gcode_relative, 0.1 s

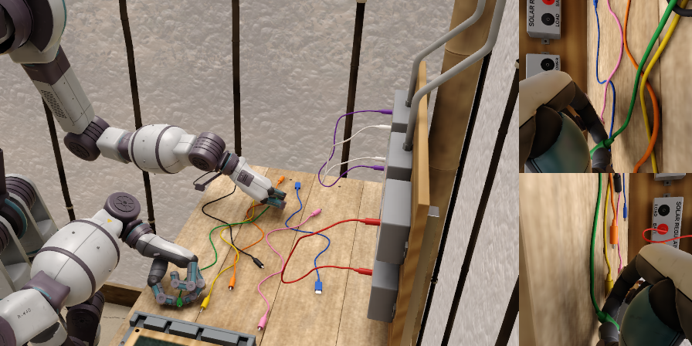R 415 -214 14, 17 -79 -59, 98 16 7, 0, tips 24 44 133, 28 70 135, 9 55 80. L 642 184 28, 64 43 -64, -60 79 -6, 0, tips 24 -45 132, 28 -72 134, 9 -56 79. Base. Camera 602 -1046 872, -1 85 -52, 100 2 0

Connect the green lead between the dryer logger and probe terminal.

T1 G91 G1 X0.0 Y0.5 Z7.8 A2.7 B0.6 C0.1 S0.0
T1 M100 (thumb) 0.1 -2.1 1.9
T1 M100 (index) -0.3 3.0 1.9
T1 M100 (middle) 0.0 0.9 -0.9
T2 G91 G1 X-0.2 Y0.0 Z5.7 A-1.2 B1.8 C0.1 S0.0
